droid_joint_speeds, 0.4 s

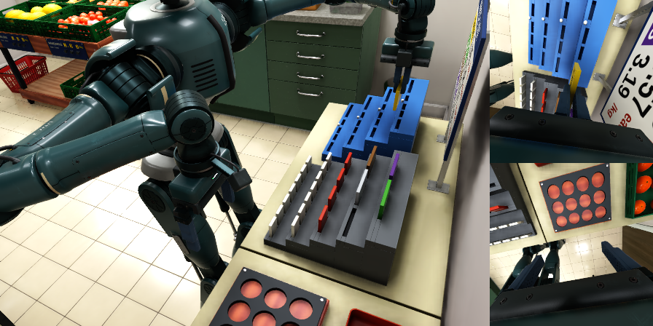R joints 137 89 -124 132 -80 100 -136, 299 -348 283, 0 0 -100, 0 -100 0, 110. L joints 97 44 -92 87 -84 93 -48, 518 240 269, 0 -1 -100, 100 -1 0, 7. Torso joints 474. Base. Camera 589 -691 756, -41 66 -63, 89 45 -10

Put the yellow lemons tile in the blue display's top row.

[0.00, 0.00, 0.00, 0.00, 0.00, 0.00, 0.00, 0.00, -0.07, 0.36, 0.01, -0.23, -0.09, -0.01, -0.59, 1.00, 0.000, 0.000, 0.000, 0.000]
